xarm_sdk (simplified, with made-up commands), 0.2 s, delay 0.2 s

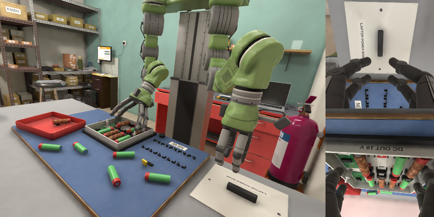R 444 10 58, 59 -10 -80, 2 99 -12, 126, tips 18 -74 147, 18 80 144, -18 74 146, -18 -74 146. L 471 425 88, 0 0 -100, 100 -2 0, 31, tips 19 24 147, 18 -24 147, -18 -24 146, -18 24 146. Base. Camera 878 488 314, -78 -55 -28, -59 80 9
right.set_servo_cartesian([444.3, 9.6, 58.2, -171.7, 35.9, -176.0])
right.set_gripper_position(850)
right.move_thumb(18.3, -73.6, 146.7)
right.move_index(18.4, 80.1, 143.8)
right.move_middle(-18.4, 73.9, 146.5)
right.move_ring(-18.4, -74.0, 146.3)
left.set_servo_cartesian([470.7, 424.8, 87.7, -179.9, 0.2, 89.1])
left.set_gripper_position(210)
left.move_thumb(18.7, 23.5, 146.7)
left.move_index(18.4, -23.6, 146.6)
left.move_middle(-18.4, -23.8, 146.3)
left.move_ring(-18.4, 23.7, 146.1)
base.move(0.0, 0.0, 0.0)

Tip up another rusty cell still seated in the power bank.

right.set_servo_cartesian([445.0, 3.2, 59.8, -170.1, 35.6, -174.9])
right.set_gripper_position(806)
right.move_thumb(18.3, -73.7, 146.7)
right.move_index(18.4, 30.7, 153.0)
right.move_middle(-18.4, 74.0, 147.0)
right.move_ring(-18.4, -74.2, 146.4)
left.set_servo_cartesian([470.8, 423.7, 88.2, -179.9, 0.1, 89.1])
left.move_thumb(18.7, 23.2, 146.3)
left.move_index(18.4, -23.7, 146.5)
left.move_middle(-18.4, -23.5, 146.1)
left.move_ring(-18.4, 23.3, 146.0)
base.move(0.1, 0.1, 0.0)
